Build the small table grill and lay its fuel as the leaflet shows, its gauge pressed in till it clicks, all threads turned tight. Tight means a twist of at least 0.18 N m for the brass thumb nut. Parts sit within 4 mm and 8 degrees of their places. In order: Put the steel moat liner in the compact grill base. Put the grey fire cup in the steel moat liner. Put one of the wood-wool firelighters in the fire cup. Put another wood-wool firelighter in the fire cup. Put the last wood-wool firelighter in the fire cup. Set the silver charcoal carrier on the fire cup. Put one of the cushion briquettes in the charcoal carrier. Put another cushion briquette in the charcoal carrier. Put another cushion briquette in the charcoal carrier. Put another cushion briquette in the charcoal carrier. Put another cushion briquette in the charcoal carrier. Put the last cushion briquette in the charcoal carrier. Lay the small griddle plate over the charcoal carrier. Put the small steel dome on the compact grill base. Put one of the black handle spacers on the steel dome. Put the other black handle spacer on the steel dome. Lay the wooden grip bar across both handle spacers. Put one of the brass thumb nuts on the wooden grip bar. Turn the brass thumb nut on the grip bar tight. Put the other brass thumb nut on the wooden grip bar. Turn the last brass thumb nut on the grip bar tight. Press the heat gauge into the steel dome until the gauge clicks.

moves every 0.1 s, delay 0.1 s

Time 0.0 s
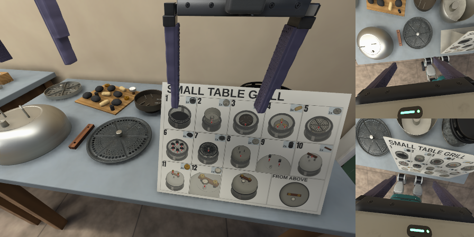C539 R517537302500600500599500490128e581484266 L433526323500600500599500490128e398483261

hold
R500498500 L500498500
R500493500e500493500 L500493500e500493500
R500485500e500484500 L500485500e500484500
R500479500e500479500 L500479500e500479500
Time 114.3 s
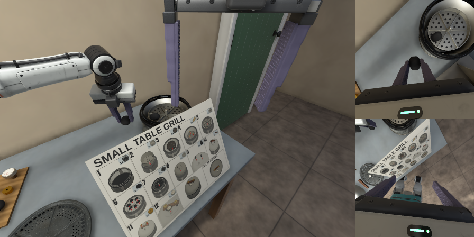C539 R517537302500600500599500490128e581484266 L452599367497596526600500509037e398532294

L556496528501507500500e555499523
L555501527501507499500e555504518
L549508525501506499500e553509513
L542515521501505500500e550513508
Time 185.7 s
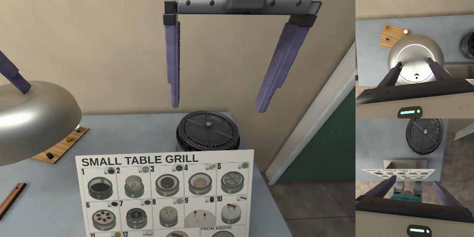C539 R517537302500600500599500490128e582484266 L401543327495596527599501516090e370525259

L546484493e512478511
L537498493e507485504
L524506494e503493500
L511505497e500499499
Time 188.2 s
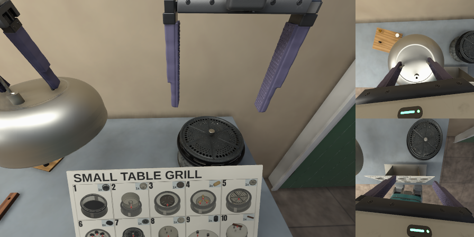C539 R517537302500600500599500490128e582484266 L421540324495596527599500516090e375515264

hold
hold
hold
R511507498500498500500 L514498503500501500500
R524515497500496500500 L528498506500502500500
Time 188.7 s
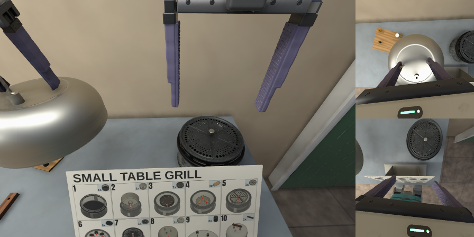C539 R517537302500600500599500490128e582484266 L421540324495596527599500516090e375514264

R537523496500494500500 L543498510500504500500
R543527496500492500500e541517491 L551499512500505500500
R546529495500491500500e542519488 L554499513501505500500
R546530494499492500500e541522486 L554499512501504500500
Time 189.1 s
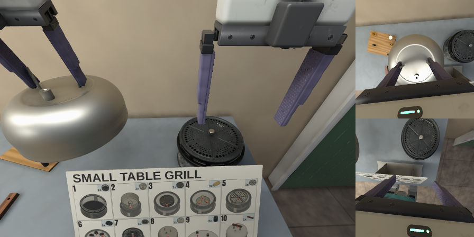C539 R531546300500600501600500499128e596490264 L437540328497596527599500511090e384509272

R546529494499492500500e539525484 L554499512500504500500
R544528495500492499500e535525483 L554500513500505500500
R537523496500493499500e528521485 L553503513501505500500
R527517496500495499500e520516488 L552508512501505499500
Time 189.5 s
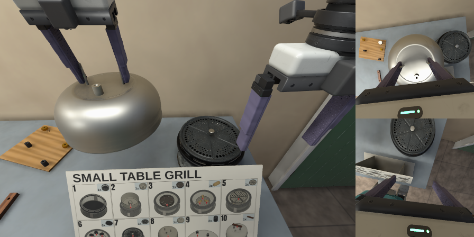C539 R550559298500600500599500511128e613500257 L461540333498596527600501505090e399502284

R514509498e510508493 L551514512500504499500
L550517512500504500500
R500500500500500500500 L550518512501505500500e540501515
L550518512501505499500e541503513
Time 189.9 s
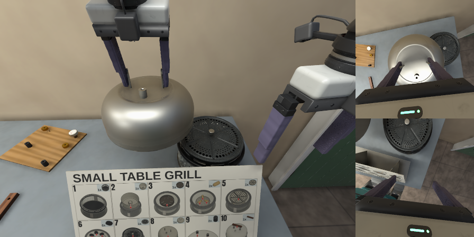C539 R558564297500600500599500516128e618505254 L483546339500596527600501498090e417501292

L550517512501504499500e543505512
L550517512500504500500e545508510
L550517513500504500500e547509507
L550518513501504500500e548512504
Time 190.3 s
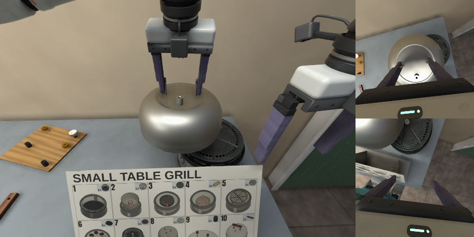C539 R558563297500600500599500516128e619505254 L505555344502596527600500492090e436504298

L550518513501505499500e550514502
L547518512501505499500e548515498
L534520509e535514498
L520521505501501500500e520514500
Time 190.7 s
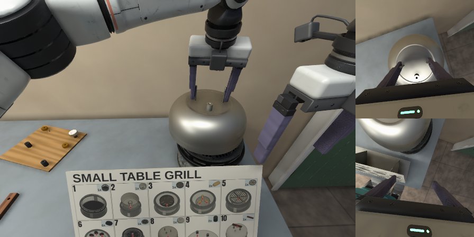C539 R558563297500600500599500516128e618505254 L527563349504596526599500485090e458510298

L507512503e507507501
Le501501500
L499498500
hold
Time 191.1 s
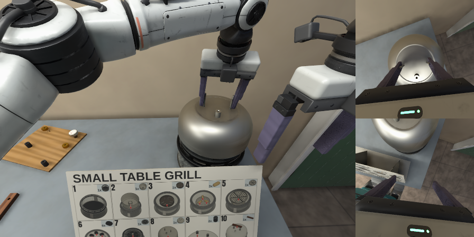C539 R558564297500600500599500516128e619505254 L533570351504596527599500484090e463514298

hold
L499500500
L499503501
L499513501
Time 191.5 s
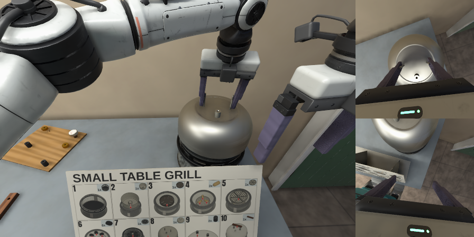C539 R558563297500600500599500516128e619505254 L532570351504596527599500484090e463514298

L499522500
L499526499
L500524499
L500516499
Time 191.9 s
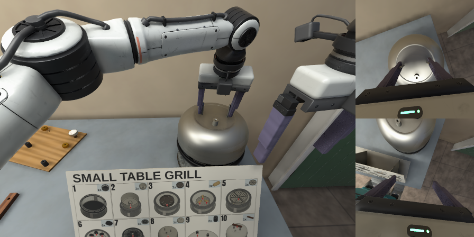C539 R558563297500600500599500516128e619505254 L532580351504596527599500484090e461518300

L500507500
hold
hold
hold
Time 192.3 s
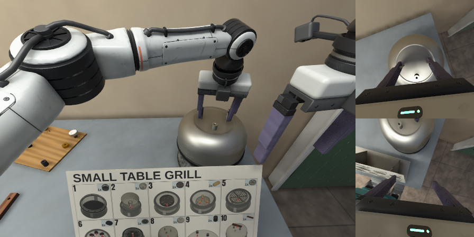C539 R558563297500600500599500516128e619505254 L532583351504596527599500484090e461520301

hold
L500501500500500500515
hold
hold
hold
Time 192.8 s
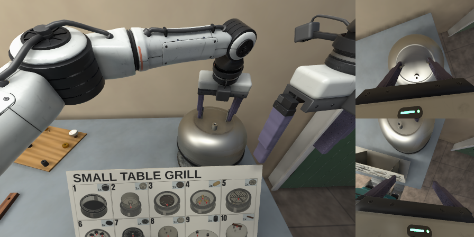C539 R558564297500600500599500516128e619505254 L532583351504596527599500484098e461520301

hold
hold
L500498500
L500488500e501491497
L500476500
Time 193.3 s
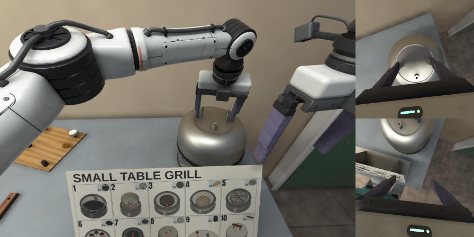C539 R558564297500600500599500516128e619505254 L532583351504596527599500484105e461520301

L499462499
L494456499
L478463499
L461478498500500500460e459484503
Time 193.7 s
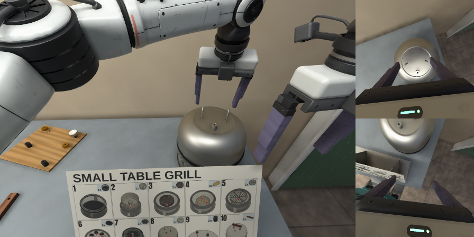C539 R558564297500600500599500516128e618505254 L530567351504596528599500484105e462513299

L449495497500501500460e444490505
L442508496499501500460e437499504
L439515496499501500500e436505501
L438519496499500500460e438508496
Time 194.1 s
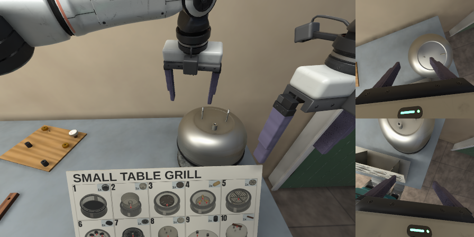C539 R558564297500600500599500516128e619505254 L508565350505596528598500483092e439509300

L439522495499500501460
L440524495499501501466
L441525496
L441525496e450517481
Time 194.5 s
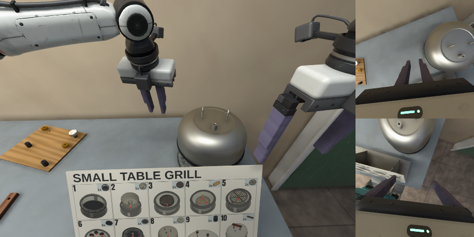C539 R558563297500600500599500516128e619505254 L481575348506596528598500482029e413514297

L441525496e452515476
L441524496499501500500e456515473
L441525496
L441525495500501501500
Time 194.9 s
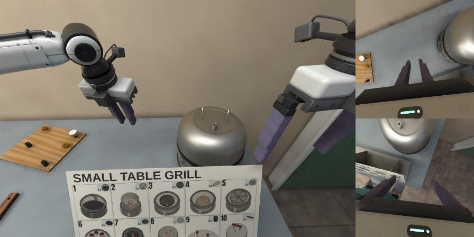C539 R558564297500600500599500516128e619505254 L455585346506596527598499481029e392521287

L441524496
L441524496
L441525496
L441525496500501500500
